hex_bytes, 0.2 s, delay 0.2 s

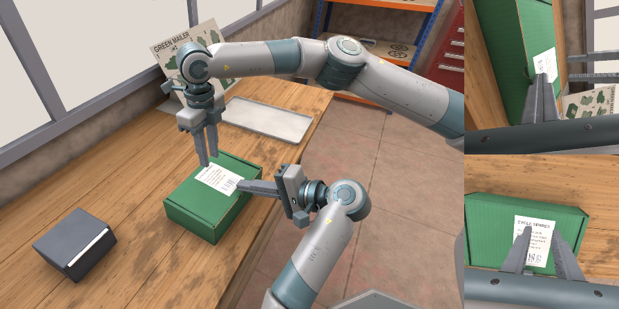R -64 487 538, 6 100 -3, 53 0 85, 34. L 26 517 462, -78 38 49, -32 -93 20, 0. Base. Camera 606, 0 66 75, 100 0 0

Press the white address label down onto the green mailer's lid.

7CF80D867800800800BC27F67C8815800800800FFF800800800
